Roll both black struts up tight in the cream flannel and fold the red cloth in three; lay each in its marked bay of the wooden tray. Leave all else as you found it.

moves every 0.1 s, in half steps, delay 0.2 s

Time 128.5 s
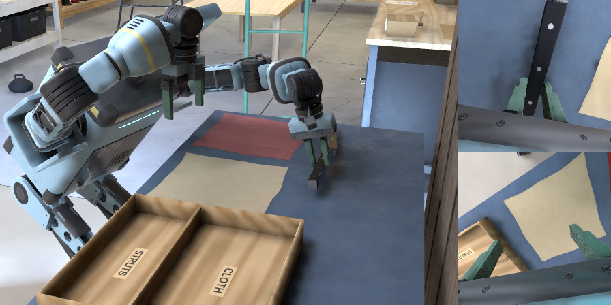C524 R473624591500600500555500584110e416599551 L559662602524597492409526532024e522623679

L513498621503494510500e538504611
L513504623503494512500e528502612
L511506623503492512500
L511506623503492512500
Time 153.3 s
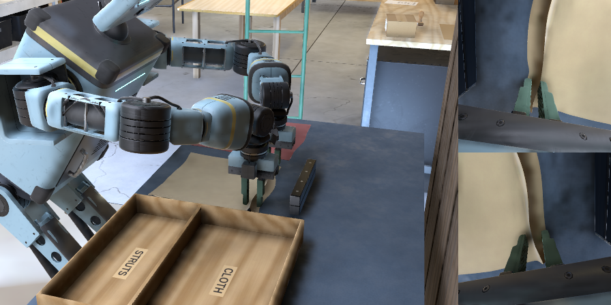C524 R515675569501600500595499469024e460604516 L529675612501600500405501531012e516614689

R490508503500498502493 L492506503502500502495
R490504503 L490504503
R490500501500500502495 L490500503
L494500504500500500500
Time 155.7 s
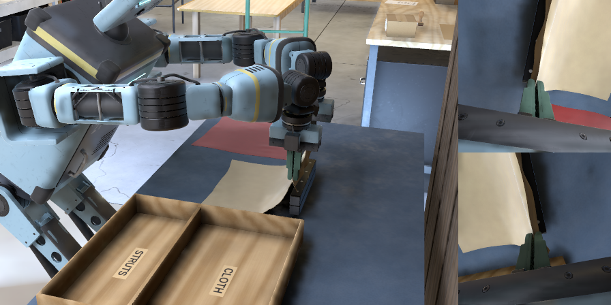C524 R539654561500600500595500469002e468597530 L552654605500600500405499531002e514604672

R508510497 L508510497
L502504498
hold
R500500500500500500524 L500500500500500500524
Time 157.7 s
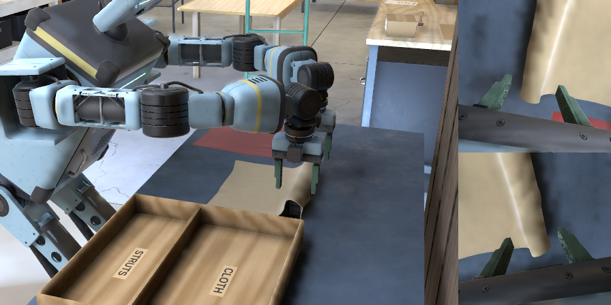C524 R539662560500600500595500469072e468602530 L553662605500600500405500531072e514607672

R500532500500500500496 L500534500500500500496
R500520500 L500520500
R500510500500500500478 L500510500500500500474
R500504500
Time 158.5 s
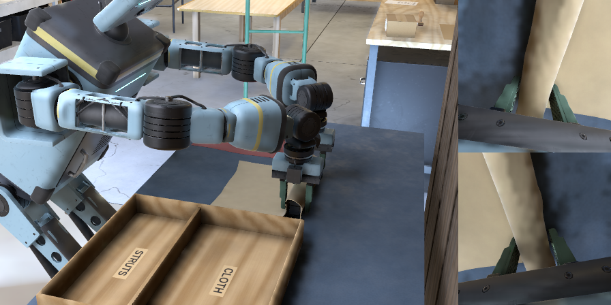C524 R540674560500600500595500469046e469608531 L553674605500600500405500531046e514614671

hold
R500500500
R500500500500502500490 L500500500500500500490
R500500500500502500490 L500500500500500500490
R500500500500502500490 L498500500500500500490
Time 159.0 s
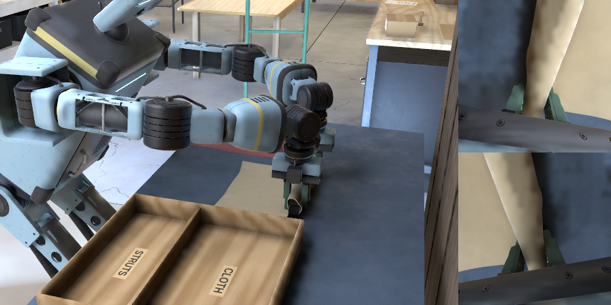C524 R540674560500600500595500470028e469608530 L553674605500600500405500531027e514614671

hold
L500500500
L500500500
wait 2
R502486500e500486502 L500486500
R500462500 L500462500
R500434500 L498434500e502460500
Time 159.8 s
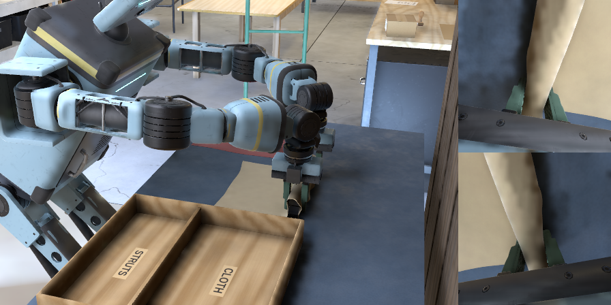C524 R540674560500600500595500470028e469608530 L553674605500600500405500531027e514614671

R500414500 L498414500
R502398498 L500400500
R504388498 L502390498
R504386498 L502386498
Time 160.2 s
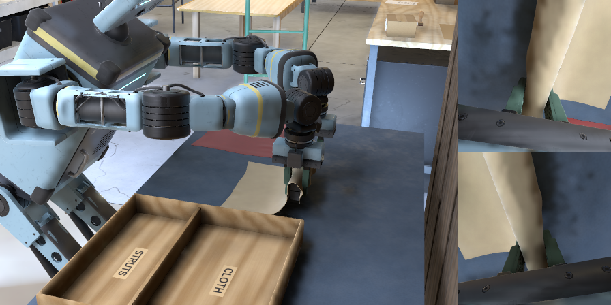C524 R540661560500600500595500470028e469601530 L553662605500600500405500531027e514607672

R502382500 L500384498e485436479
R500392500500502500500 L500392500e484440477
R502404500 L498404500e481446479
R498432502 L496432500
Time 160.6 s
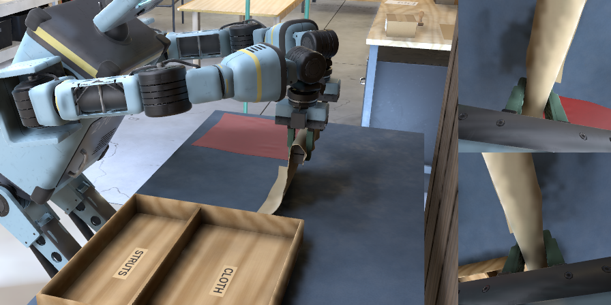C524 R540637560500600500595500470028e468589534 L554637604500600501405500531027e512595668

R496452502 L496454500
R492488503 L492490501
R490520505 L488522503
R483550507 L481550507
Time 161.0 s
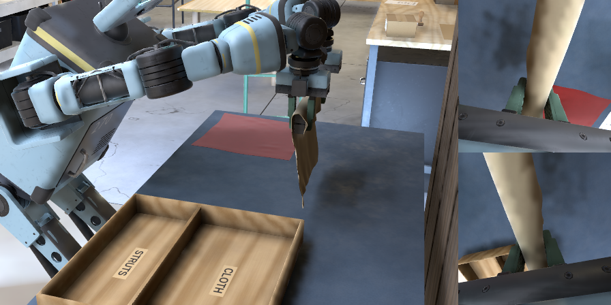C524 R540621560500600500595500470028e468582538 L554622605500600501405500531027e509586665

R477566508 L473566508
R463574511 L461572511
R449574516e480520448 L449574514
R436576521 L436576519
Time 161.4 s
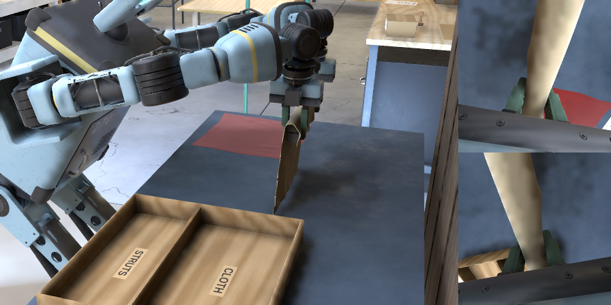C524 R536630561500600500595500470028e466586531 L550630606501600500405500531027e512591672

R430578525 L428578523e508532559
R428580527 L426580525
R426580527 L426578523
R428580525 L426578523
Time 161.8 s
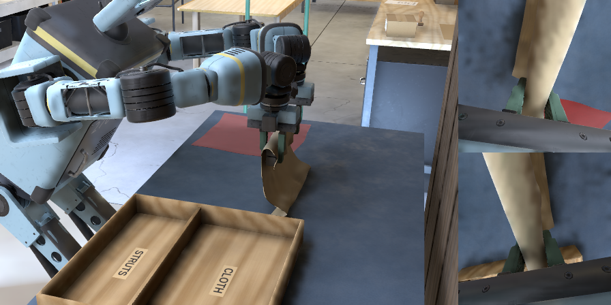C524 R523646566500600499595499470028e461590520 L537647610501600500405501530027e515600684

R434572523 L432570521
R442566520 L443566518
R455558517 L455558513
R467548512 L467546510e500520506
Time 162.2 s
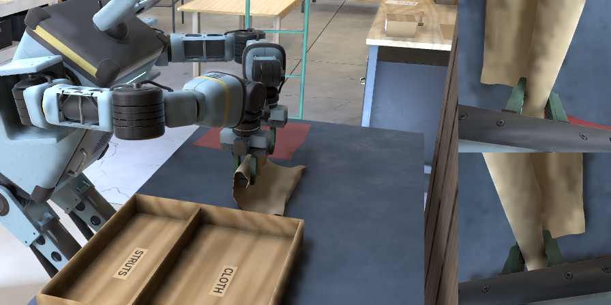C524 R508663571500600499595499470028e457597514 L521663615501600500405501530027e515608693

R479532509e500510496 L477528506e500510502
R479518509 L480514505e500506502
R475510510 L473510506e500502504
R477506508 L475504506
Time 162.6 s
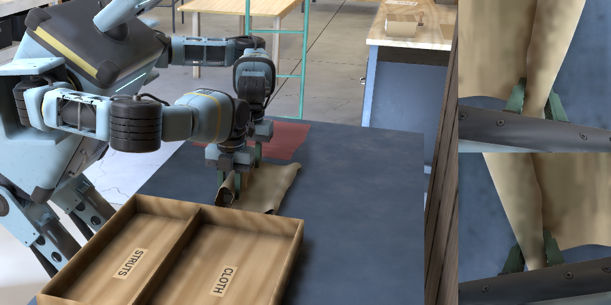C524 R500672573500600500595500470028e456601512 L514673618500600500405500530027e515613695

R483504507500502500508 L482504505500500502508
R492504505 L490504501
R496504502500502502522 L498504500502500500522
L500504500
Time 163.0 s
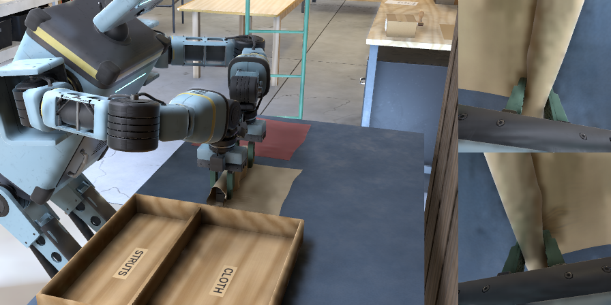C524 R496673575501600500595499470028e455601511 L509673619500600500405500530028e515613696

hold
hold
hold
R500492500 L502490500
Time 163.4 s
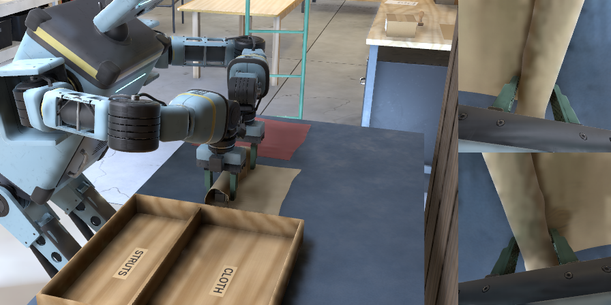C524 R495674575500600500595500469050e455601511 L509674619500600501405500530050e515613696

R500476500 L500474500
R502454500 L500454500
R502436500500500500497 L502436498500500500497
R514432495500500500497 L514432495500500500497
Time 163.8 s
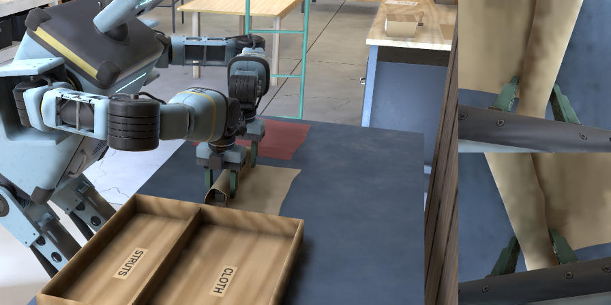C524 R495671575500600500595500469050e455600511 L509671619500600501405500530050e515612696

R531442490 L531442490500500500496
R553464484500500500497e507484511 L553464482e501480486
R574486475e517494519 L574486475e502490476
R582506472 L584506474e502502470
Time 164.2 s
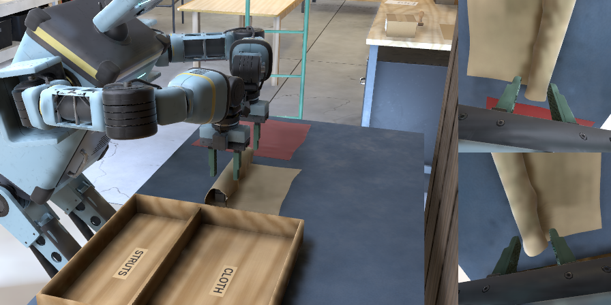C524 R499658574500600500595500469047e454594511 L512658618500600500405500530043e515606695

R580522474 L582522476e503512464
R560524480 L559522482e500510476
L527512492
R504502498
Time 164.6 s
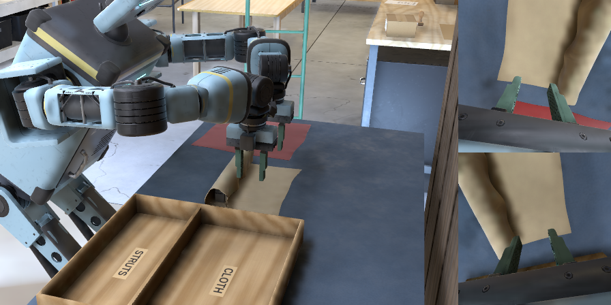C524 R515658568500600500595500469044e459595516 L529658613500600501405499530043e516606689

hold
R500500500500500500495 L500500500498500500496
R512518497 L512516495
R527546494500500500497 L527544490500500500497
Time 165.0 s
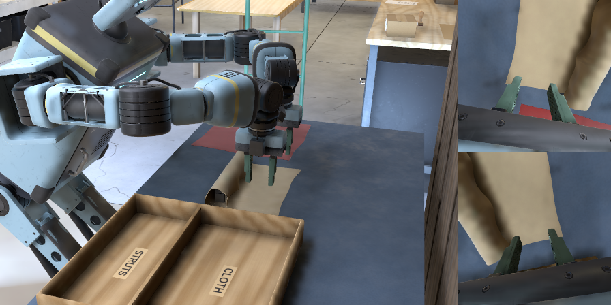C524 R519660567500600500595500469044e460596518 L532660612500600501405500531043e516606687

R531564492 L533562488500500500500
R525564494 L527564490
R514550497500500498500 L516552495
R506534498 L506534498
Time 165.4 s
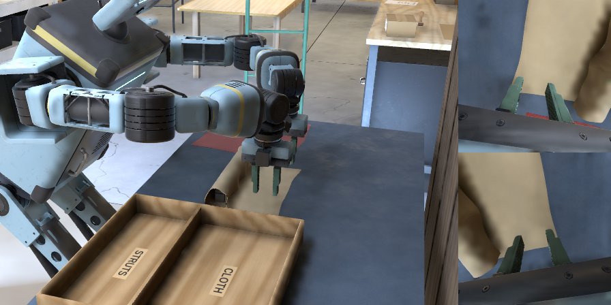C524 R523668566500600500595500469037e462601520 L537668610500600500405500530037e516611684

R502518498 L502518500
hold
hold
R498506500500500500490 L498506500500500500490
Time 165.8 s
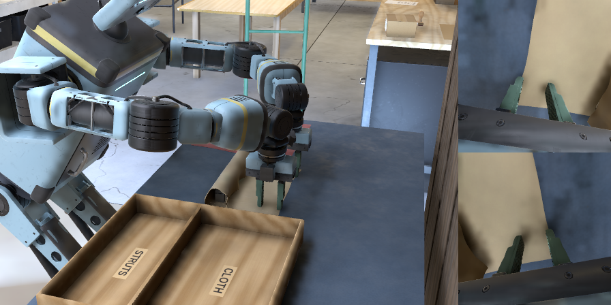C524 R525675566501600500595499469037e464605521 L539675609500600500405500530037e515615683

R496506502500500500490 L496504500500500500490
R492506501500500500490 L494504502500500500490
R490506501500500500490 L492504503500500500490
R490506503500500500490 L490504503500500500490e501494508
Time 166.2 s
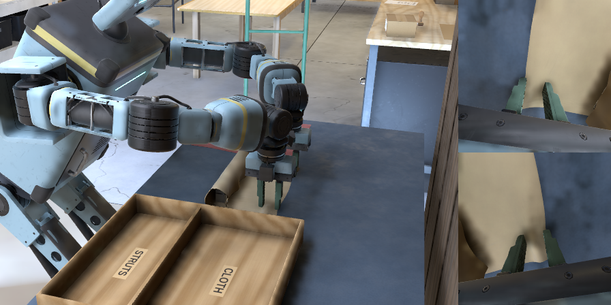C524 R525675566501600500595499469027e463605521 L538675609500600500405500530027e515615683

R490506503500500500491 L490506505500500500491
R488506503 L490506505
R490506501500500502495 L490506505502500500495
R488506501 L490506505
